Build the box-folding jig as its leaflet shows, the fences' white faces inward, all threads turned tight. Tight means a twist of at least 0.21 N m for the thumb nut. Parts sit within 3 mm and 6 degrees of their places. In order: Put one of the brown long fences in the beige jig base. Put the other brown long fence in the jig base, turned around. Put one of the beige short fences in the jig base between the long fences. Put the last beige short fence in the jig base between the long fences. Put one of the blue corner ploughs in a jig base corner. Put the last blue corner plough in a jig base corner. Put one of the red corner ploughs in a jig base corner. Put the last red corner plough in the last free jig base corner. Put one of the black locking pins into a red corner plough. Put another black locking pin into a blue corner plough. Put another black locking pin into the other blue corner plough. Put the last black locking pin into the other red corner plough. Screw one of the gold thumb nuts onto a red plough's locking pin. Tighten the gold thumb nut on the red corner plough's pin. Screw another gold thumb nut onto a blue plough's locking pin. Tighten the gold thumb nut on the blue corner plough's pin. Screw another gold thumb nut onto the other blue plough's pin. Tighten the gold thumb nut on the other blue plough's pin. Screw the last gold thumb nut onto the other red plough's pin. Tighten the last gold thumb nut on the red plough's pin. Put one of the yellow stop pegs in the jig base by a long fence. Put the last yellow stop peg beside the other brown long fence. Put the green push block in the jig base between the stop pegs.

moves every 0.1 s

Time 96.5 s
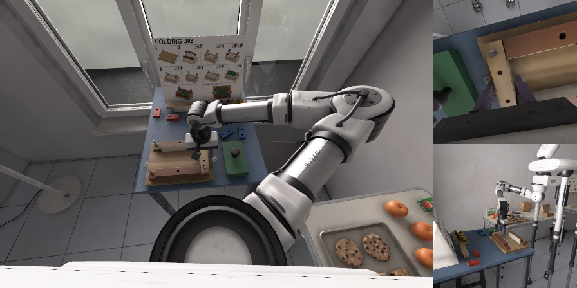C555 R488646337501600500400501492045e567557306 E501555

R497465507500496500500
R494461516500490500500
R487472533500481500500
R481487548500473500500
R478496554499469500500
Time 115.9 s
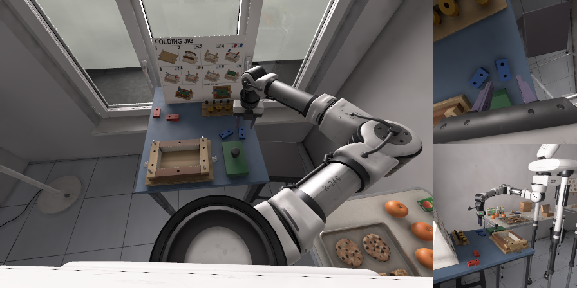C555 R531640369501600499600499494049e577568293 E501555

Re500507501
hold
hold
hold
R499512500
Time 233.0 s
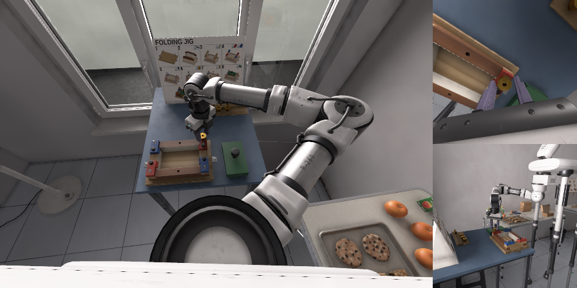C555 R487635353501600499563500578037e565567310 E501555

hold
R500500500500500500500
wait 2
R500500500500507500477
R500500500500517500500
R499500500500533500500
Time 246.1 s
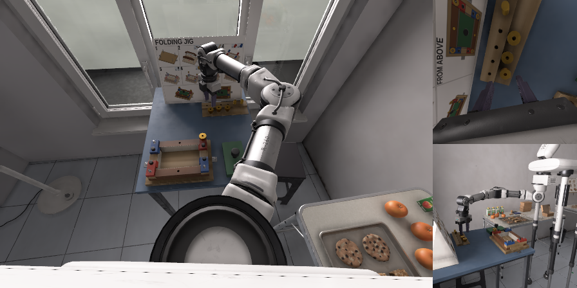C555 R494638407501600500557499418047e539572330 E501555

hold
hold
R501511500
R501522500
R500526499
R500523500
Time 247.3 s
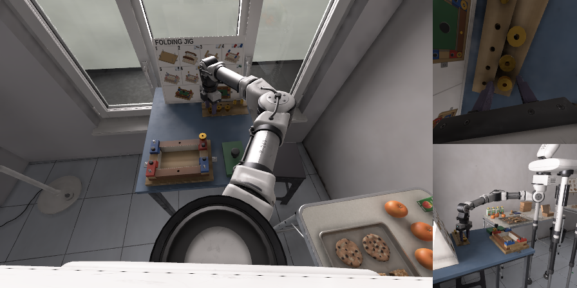C555 R494651407501600500557499418047e538578330 E501555

hold
hold
hold
hold
hold
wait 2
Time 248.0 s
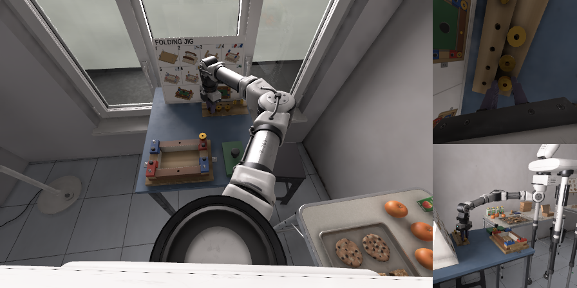C555 R494651407501600500557499418027e538578330 E501555

R500489500
R500476500
R500461500
R500454497500498500500
R499454484500490500500
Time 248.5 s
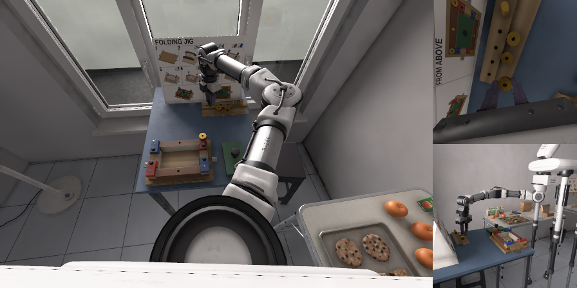C555 R494636407501600500558500419027e540571329 E501555

R499462469500479499500
R498478455500469500500
R497493445499463500500
R497500441499460500500
R497501441499459500500
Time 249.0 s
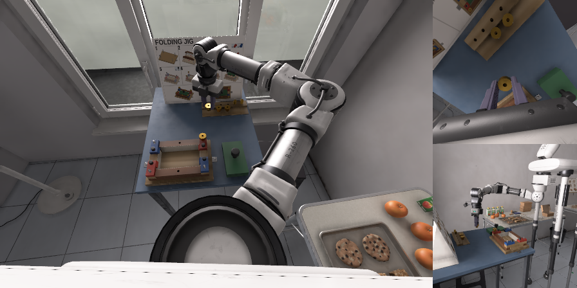C555 R493625382501600501593499463027e556564318 E501555

R497501441499459500500
R497501440499459500500
R497501440499459500500
R497501440499459500500
R497501440499459500500
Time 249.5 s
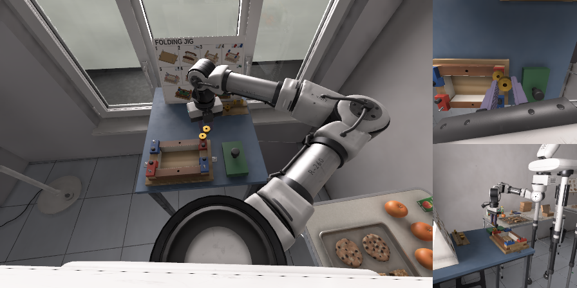C555 R491625350500600501592499538027e569564305 E501555

R497501441499459500500e514508482
R497502445499462500500
R497503451499466500500
R498507464499474500500
R499510477499484500500
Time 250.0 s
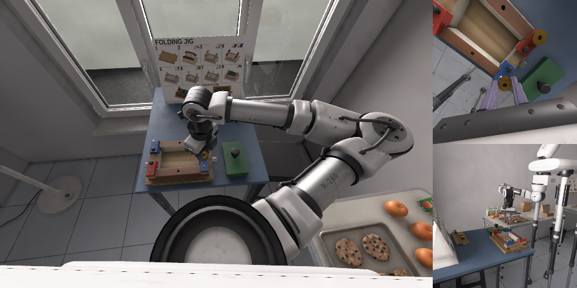C555 R489627324500600500550500586027e575567297 E501555

R499510489499493500500
R499507496
R499504499500499500500
hold
hold
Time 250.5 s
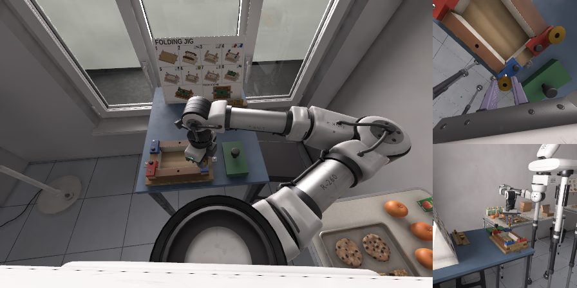C555 R489630320501600499544500590027e575569297 E501555

hold
R500500501
R500501501
R500502501
R500504500
R500504500
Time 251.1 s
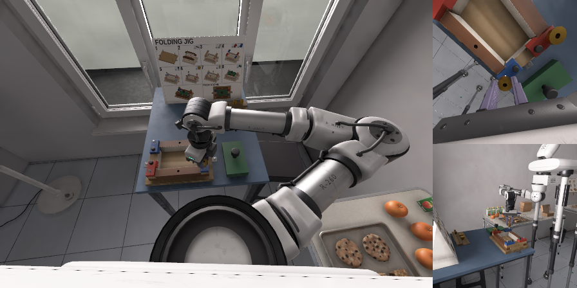C555 R489631321501600499544500590027e575569297 E501555

R500503500
R500502500
hold
R500501500
R500503500
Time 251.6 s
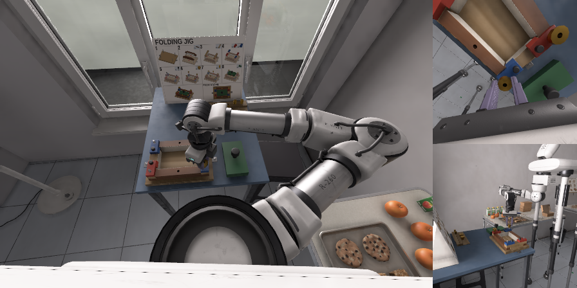C555 R489632321501600499544500590027e575570297 E501555

R500503500
R500503500
R500503500
R500502500
R500502501
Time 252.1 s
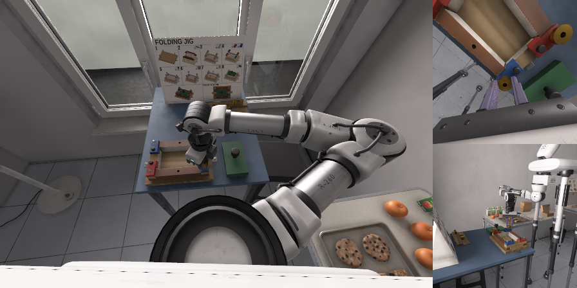C555 R489634321501600499544501590027e575571297 E501555

R500502500
R500500500
hold
hold
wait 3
R501500501500507500500
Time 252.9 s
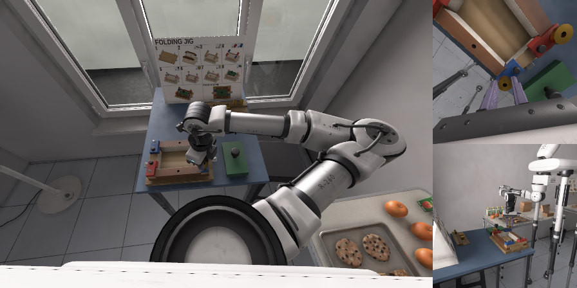C555 R489634321501600499544500590027e575571297 E501555

R501500500500517500500
R501500500500533500500
R501500500500549500500
R501500500500556500500
R501500500499557500500e501503499
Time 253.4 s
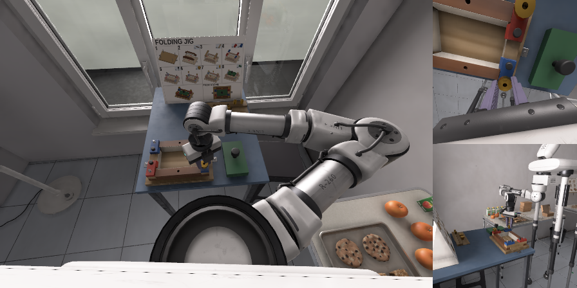C555 R489634321500600500591500541027e576569296 E501555

R500500500499557500500
R500500500499557501500
R500500500499557501500
R500500500499557501500
R499500500499557501500
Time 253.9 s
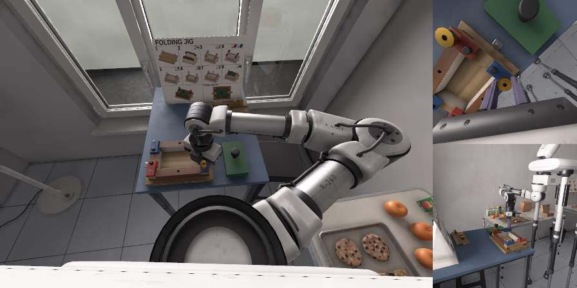C555 R489635321500600499579500439027e576569296 E501555

R499500500499557501500e502502498
R499500500499558501500
R499500500499558501500
R499500501499557501500
R499500501499557501500e499502500
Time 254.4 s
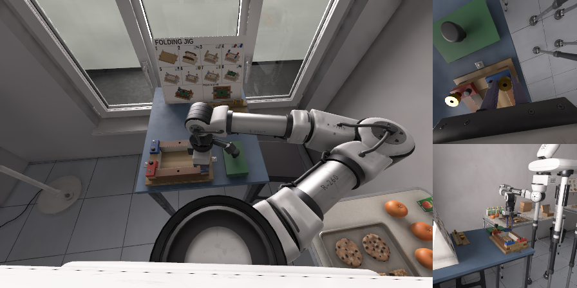C555 R489634321499600500483500401027e576568295 E501555

R499500501500557501500
R499500501500557501500
R499500502499557501500
R499500502499557501500
R499500502499557501500e499502501
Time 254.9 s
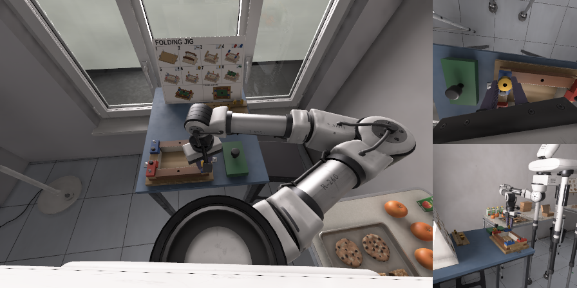C555 R489635320500600501405500468027e576568296 E501555

R499500502500558501500
R500500502500558501500
R500500502500557501500
R500500502500557501500e499500500
R500500502500557501500
